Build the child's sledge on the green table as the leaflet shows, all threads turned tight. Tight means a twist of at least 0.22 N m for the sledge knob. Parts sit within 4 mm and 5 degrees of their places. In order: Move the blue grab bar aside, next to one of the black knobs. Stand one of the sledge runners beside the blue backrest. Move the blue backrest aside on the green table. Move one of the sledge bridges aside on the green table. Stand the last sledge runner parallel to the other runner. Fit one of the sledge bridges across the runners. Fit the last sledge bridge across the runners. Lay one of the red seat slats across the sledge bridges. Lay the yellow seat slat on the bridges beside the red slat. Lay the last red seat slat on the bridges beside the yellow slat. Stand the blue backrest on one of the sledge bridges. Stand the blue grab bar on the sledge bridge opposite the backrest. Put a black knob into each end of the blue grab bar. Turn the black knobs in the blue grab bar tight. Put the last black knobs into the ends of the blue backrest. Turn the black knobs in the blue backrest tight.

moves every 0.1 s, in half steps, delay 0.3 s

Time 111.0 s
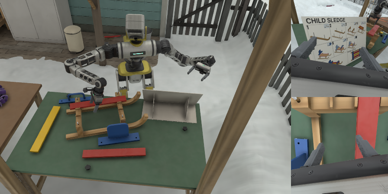C544 R415790521468594489454495589080e377738574 L599763581434519427426502568110e592788666

R423496426493466492500
R416498433490466493500
R408500442488466493500
R402504450486468495500
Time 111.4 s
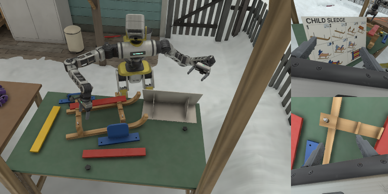C544 R402789503481597483435501576080e376738575 L599763581434519427426502568110e592788666

R398510460486468499500
R395514470483468503500
R394518482481468506500
R393516490478470509500
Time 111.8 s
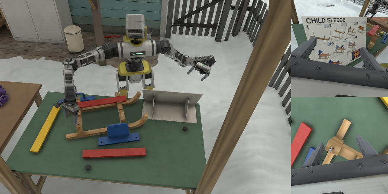C544 R385789491491596474420508560080e375739576 L599763581434519427426502568110e592788666

R392516498479470512500
R392516508479472515500
R395516514480472517500
R399514520479474519500
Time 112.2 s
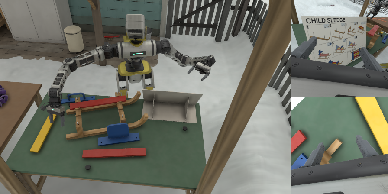C544 R361792486497591459407513536080e372741580 L599763581434519427426502568110e592788666

R417512518483480517500
R438508516488486513500
R470504507
R490502503498498503500
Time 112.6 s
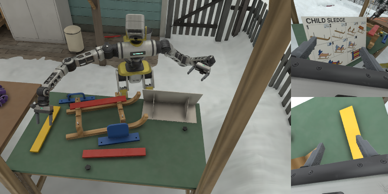C544 R341795488496585447402507517080e370743584 L599763581434519427426502568110e592788666

hold
hold
R501520516506500499500
R503542532511500498500
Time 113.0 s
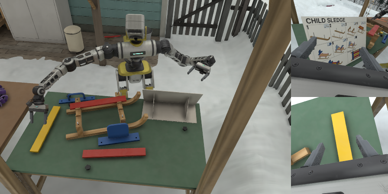C544 R330796491495580440400500509080e369744586 L599763581434519427426502568110e592788666

R503562550516500499500
R504572555518500499500
R504574548517500497500
R503566532511500498500
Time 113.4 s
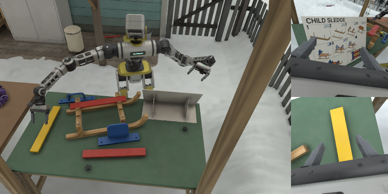C544 R330799493495581442400500509080e368744587 L599763581434519427426502568110e592788666

R503556517507500500500
R501544506
R500532500
R501522498
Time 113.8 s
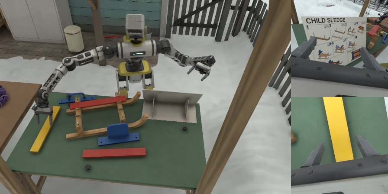C544 R331816504496588452400500509080e367746590 L599763581434519427426502568110e592788666

hold
hold
hold
R500500500500500500460
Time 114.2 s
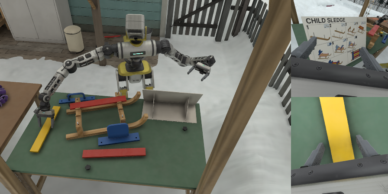C544 R331823504496588453400500509080e369750588 L599763581434519427426502568110e592788666

R500500500500500500460
R500500500500500500460
R500500500500500500490
R500500500500500500490
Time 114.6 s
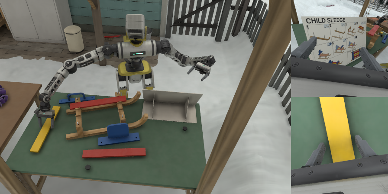C544 R331823504496588453400500509060e369750588 L599763581434519427426502568110e592788666

R500500500500500500490
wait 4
R500488500
R502472501
R513446502498506499500
R527424507498510499500
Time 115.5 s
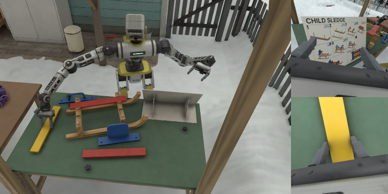C544 R332823504496588453400500509055e369750588 L599763581434519427426502568110e592788666

R539408511500514500500
R545402513500518500500
R550400512500520500500
R555402513498520499500
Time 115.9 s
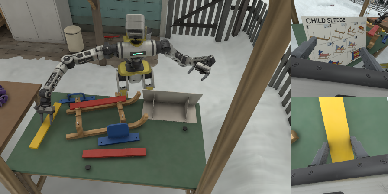C544 R334813505494588453401500513055e366744593 L599763581434519427426502568110e592788666

R565418516498524499500
R576440519500530500500
R589468521500534500500
R597488524500536497500
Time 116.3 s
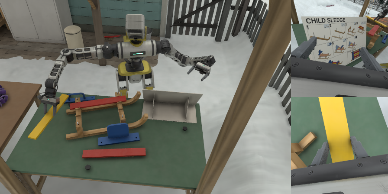C544 R346791508486588455404500529055e362736603 L599763581434519427426502568110e592788666

R601500528500538497500
R604502527501538498500
R604506527501538498500
R603506526501540498500e517518443 Le500500500
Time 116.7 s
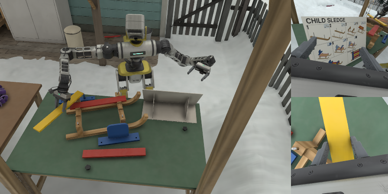C544 R362785512476588459413500549055e362735606 L599763581434519427426502568110e592788666

R604506527500540500500e523516432
R604502527500538500500
R603506529501538498500
R603506529501540498500
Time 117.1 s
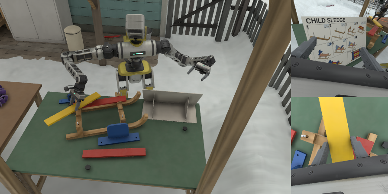C544 R384786518466588468431500572055e364738597 L599763581434519427426502568110e592788666

R603508529501538498500
R599506528500536500500e560506422
R581506522498530499500e552496439
R558504516498522499500e542490456
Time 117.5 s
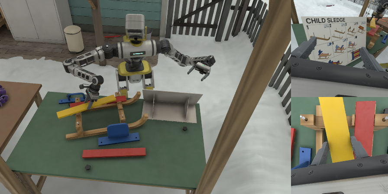C544 R406787524458588479454500589055e372743580 L599763581434519427426502568110e592788666

R531504508501512498500e522488477
R510500503
R502498501
hold
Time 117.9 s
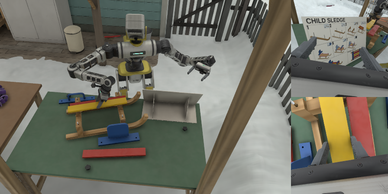C544 R423788528454588488475500597055e383743567 L599763581434519427426502568110e592788666

R500500500502500501500
R499508502511500506500e514494488
R496518502523500509500e523484479
R497520500521500508500e520490483
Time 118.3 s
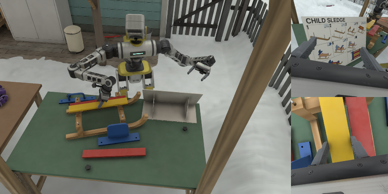C544 R425788529455588489477500597055e384742566 L599763581434519427426502568110e592788666

R499518502512500507500e514492488
R500518503505500504500e508492493
R503514500e506494495
R504508501501500498500e501492498
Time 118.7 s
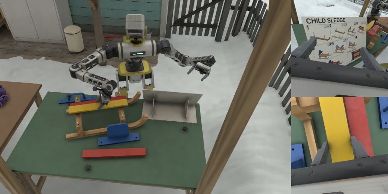C544 R424792529450587501477486596055e388740563 L599763581434519427426502568110e592788666

R504506501501500496500e500494500
R504504498e501490498
R501504496500500497500e500490500
R501504496497500498500e496492502
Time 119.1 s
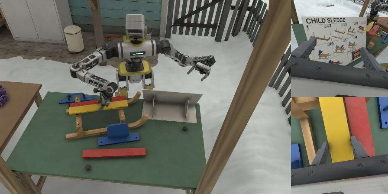C544 R424794529449586502477484596055e389739561 L599763581434519427426502568110e592788666

R500506497495500496500e496494502
R499508502e496494502
R499508502e500492500
Re501494498 Le499496502
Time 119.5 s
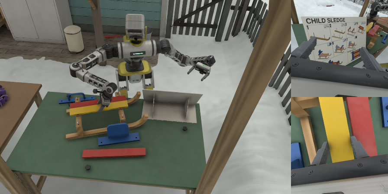C544 R425796529451587502477485596055e389737562 L599763581434519427426502568110e592788666

hold
hold
hold
R500500500499500502515
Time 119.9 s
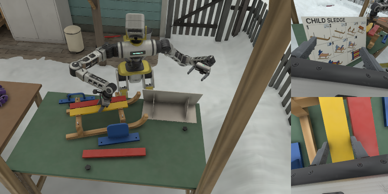C544 R424797529452588500477487596055e388736562 L599763581434519427426502568110e591787666

hold
hold
hold
R499498502 L500496500
R499486502 L500480500
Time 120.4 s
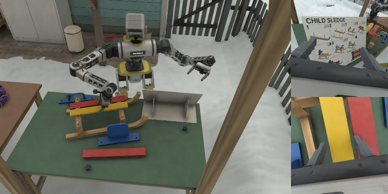C544 R424797529452588500477487596070e388736562 L599763581434519427426502568110e592787666

R497472500e496476505 L500458500
R486456502498498496500e483466517 L500430500
R468442506495496494500e460472537 L500410500
R443436513488490489500e436478567 L497398500
R427438518485488487500 L499398502
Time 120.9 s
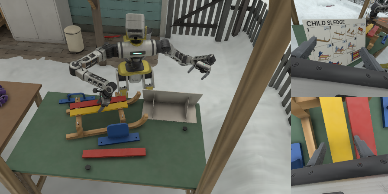C544 R424795529452588500477487596070e388734562 L599759581434519427426502568110e594786666

R420436521481486486500 L500398500
R419434522478484489500 L500398500
R420432528478484493500 L500398500
R420430531475486497500 L500398500
